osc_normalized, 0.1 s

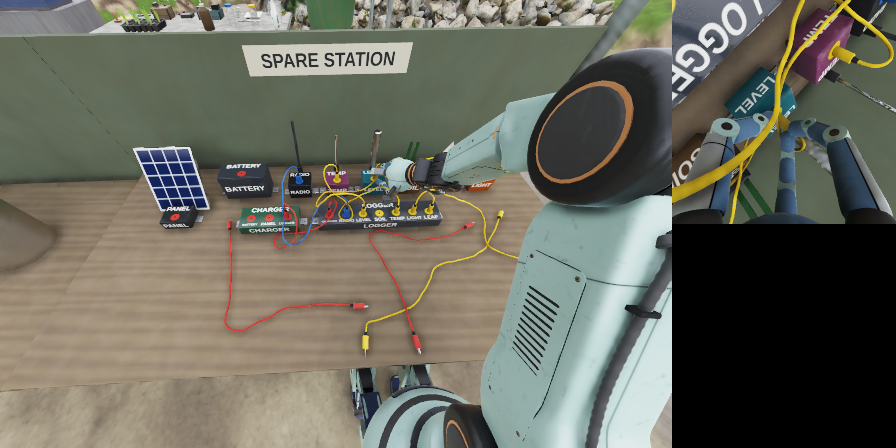R 595 45 86, 66 43 -61, 55 28 79, 16, tips 0 -18 146, 4 12 143, -11 12 146. Base. Head -3 54. Camera 54 206 582, 58 -3 -81, -5 -100 0

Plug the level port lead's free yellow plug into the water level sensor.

[0.006, 0.004, 0.020, 0.000, 0.000, 0.000, 0.99, 0.000, 0.000, 0.000, 0.000, 0.000, 0.000, 0.000, 0.000, 0.000, 0.000, 0.000, 0.000, 0.000, 0.000]
